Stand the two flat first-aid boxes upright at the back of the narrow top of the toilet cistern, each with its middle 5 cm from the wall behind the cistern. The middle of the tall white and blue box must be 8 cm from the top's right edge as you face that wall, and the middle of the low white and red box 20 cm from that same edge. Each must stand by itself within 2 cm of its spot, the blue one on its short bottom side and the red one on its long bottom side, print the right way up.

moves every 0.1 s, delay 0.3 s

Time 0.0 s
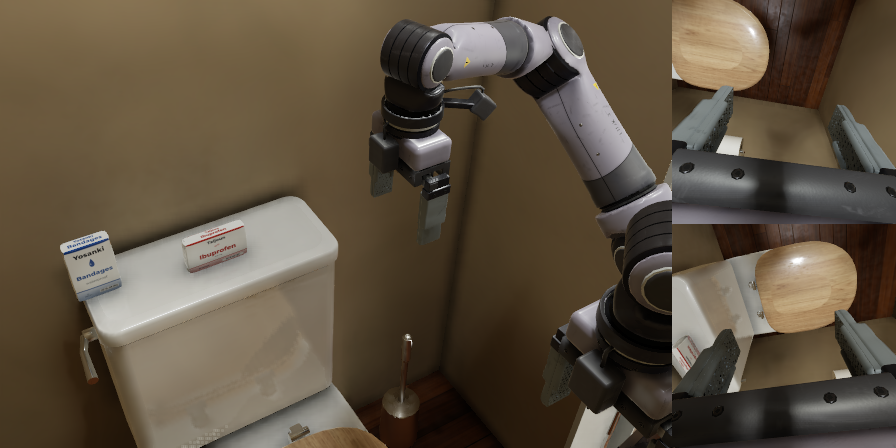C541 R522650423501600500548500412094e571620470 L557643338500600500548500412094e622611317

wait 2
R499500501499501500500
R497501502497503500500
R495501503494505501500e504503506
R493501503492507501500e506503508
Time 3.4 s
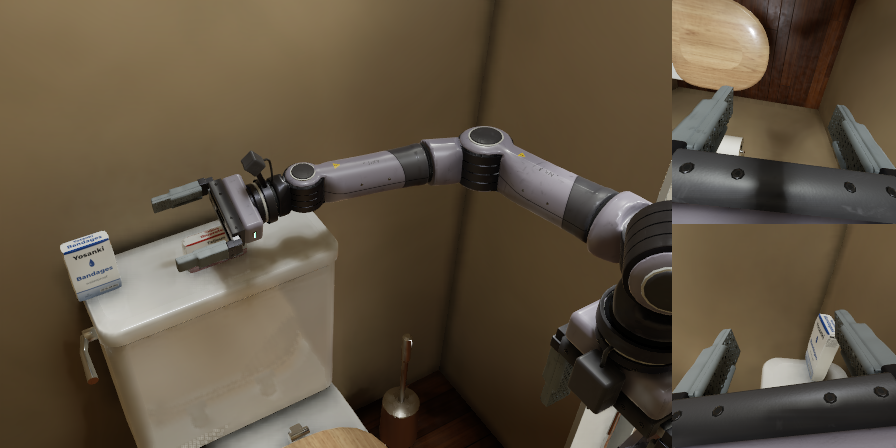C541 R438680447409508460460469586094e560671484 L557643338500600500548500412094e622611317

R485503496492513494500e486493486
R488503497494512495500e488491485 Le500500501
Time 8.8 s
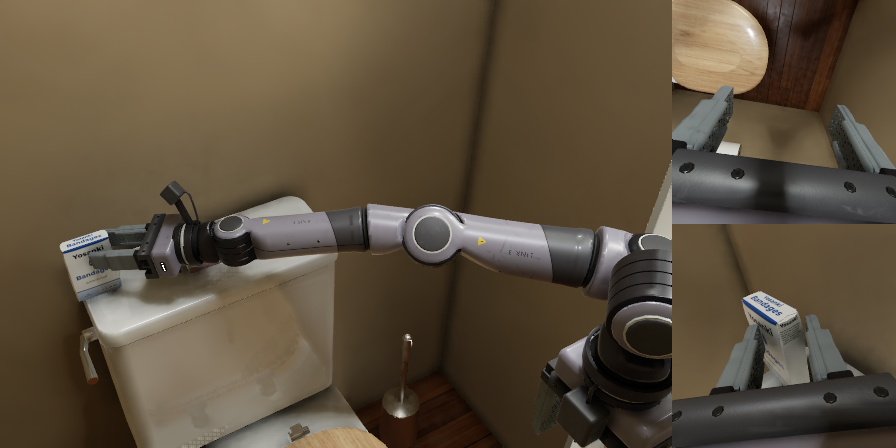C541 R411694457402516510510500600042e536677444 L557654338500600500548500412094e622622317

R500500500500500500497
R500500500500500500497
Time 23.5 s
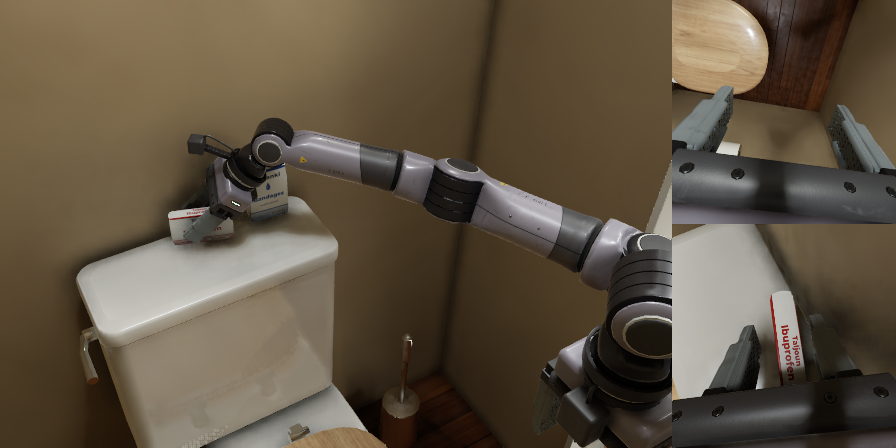C541 R441705482433574498482487598050e547676469 L557654338500600500548500412094e622622317

R506473500
R510467502
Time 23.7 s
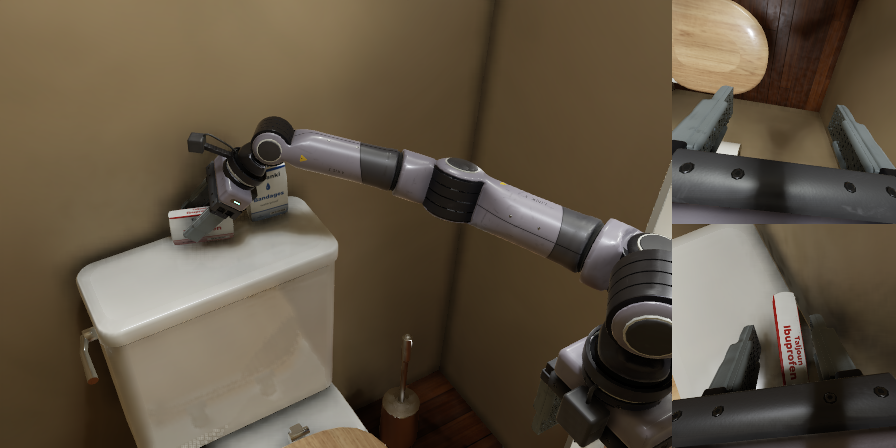C541 R441704482433574498482487598050e547675469 L557654338500600500548500412094e622622317

R514461503
R516457500
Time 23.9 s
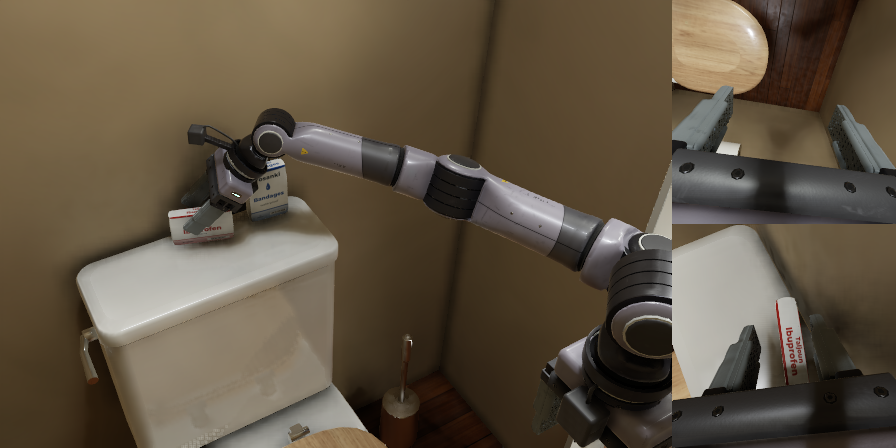C541 R441699482433574497482487598050e547674469 L557654338500600500548500412094e622622317

R517455493
R515457488
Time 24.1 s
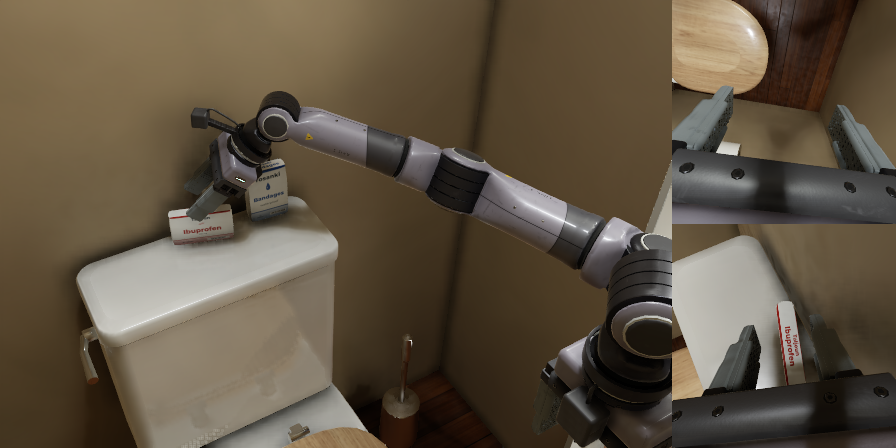C541 R444691482433574497482487598050e548672470 L557654338500600500548500412094e622622317

R513463487
R509471489
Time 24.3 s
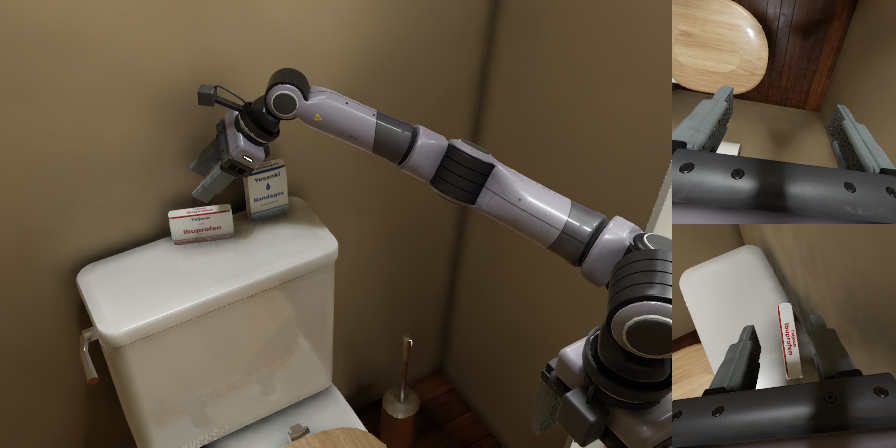C541 R447681482433574497482487598050e550669472 L557654338500600500548500412094e622622317

R507480493
R504488497
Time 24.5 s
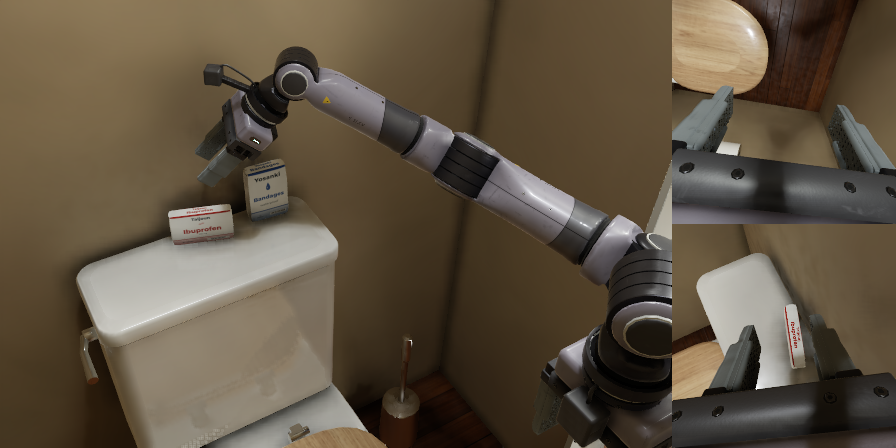C541 R451672479433574497482488598050e550666472 L557654338500600500548500412094e622622317

hold
L500500500
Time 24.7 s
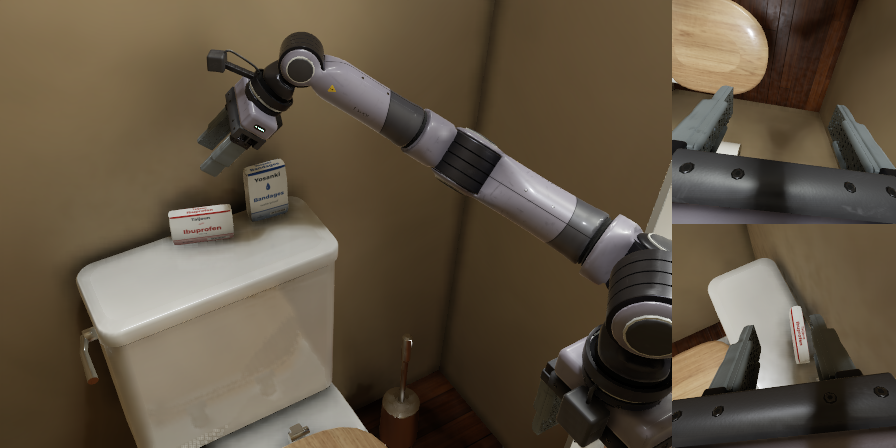C541 R452666477433574497482488598050e550663471 L557654338500600500548500412094e622622317

R500501500
hold
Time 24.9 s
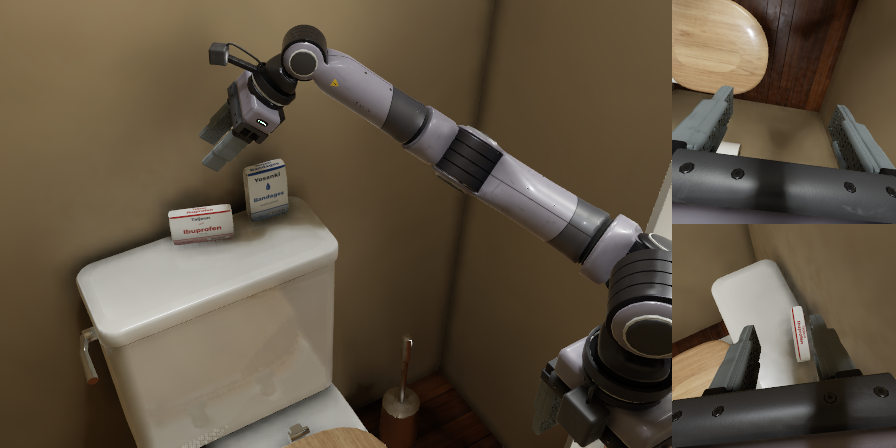C541 R453664476433574497482488598050e550662470 L557654338500600500548500412094e622622317

R500500500
hold
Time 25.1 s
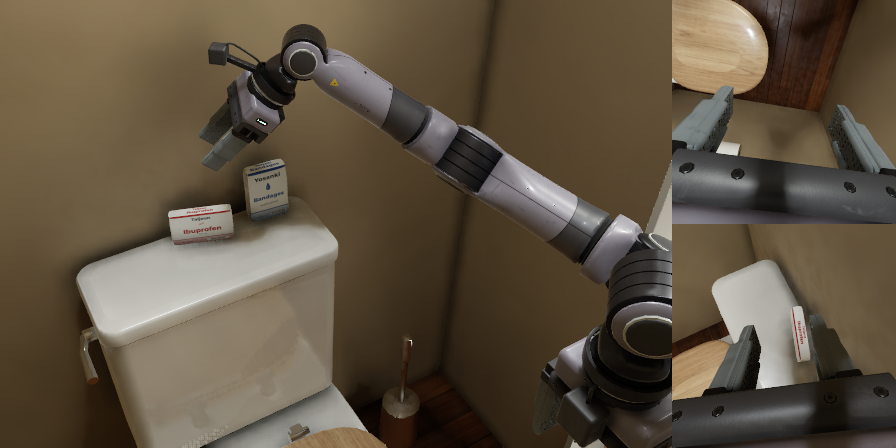C541 R453664476433574497482488598050e550662470 L557654338500600500548500412094e622622317

hold
hold
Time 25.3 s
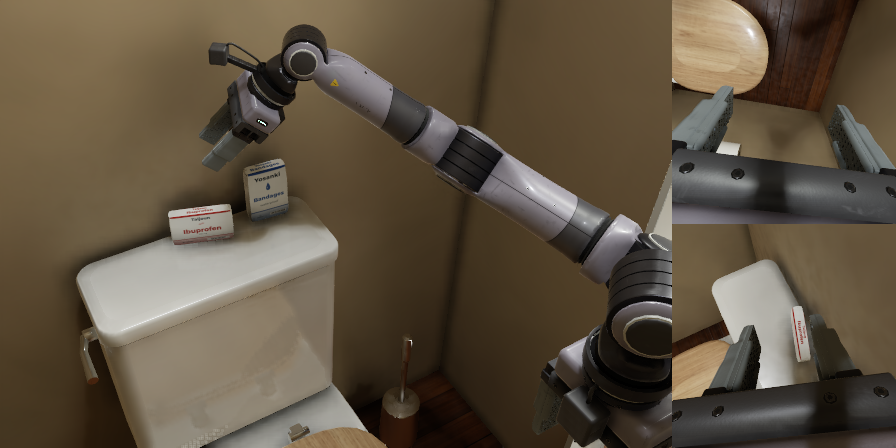C541 R453664476433574497482488598050e550662470 L557654338500600500548500412094e622622317

hold
hold
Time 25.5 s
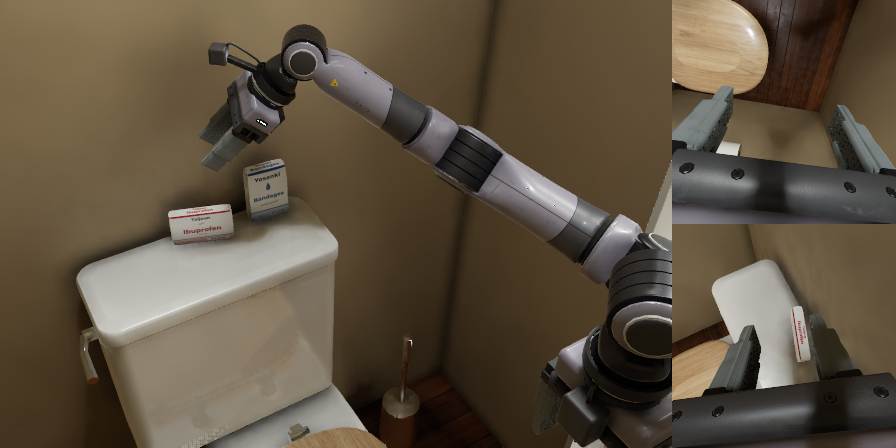C541 R453664476433574497482488598050e550662470 L557654338500600500548500412094e622622317

hold
hold
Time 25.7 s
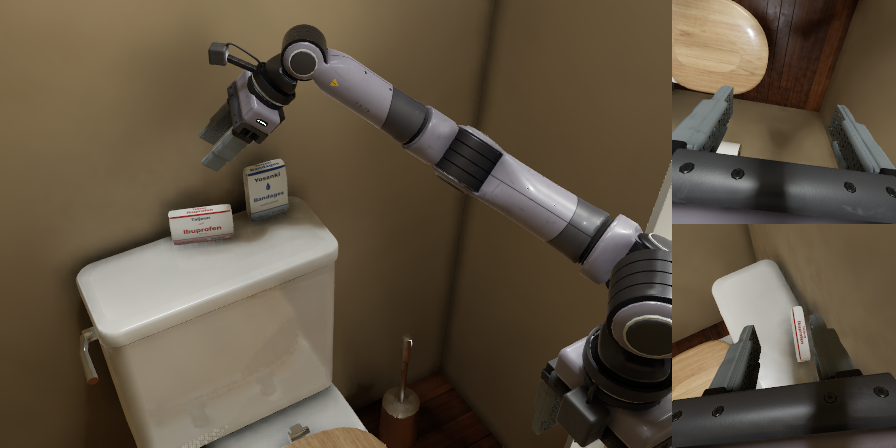C541 R453664476433574497482488598050e550662470 L557654338500600500548500412094e622622317

done
